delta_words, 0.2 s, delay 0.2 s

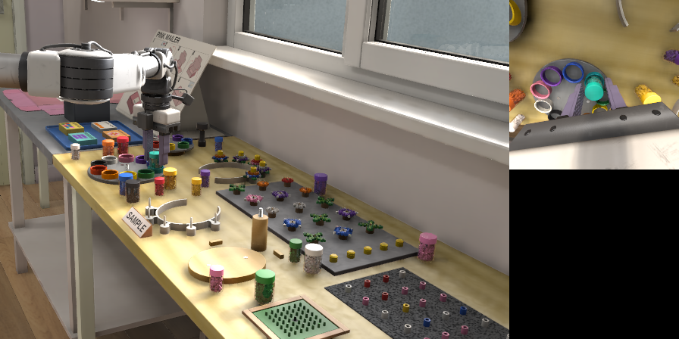R -211 445 1437, 0 100 0, 79 0 -62, 39. Base. Camera 488, 2 31 95, 100 -5 0

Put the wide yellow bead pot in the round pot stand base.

R up 6
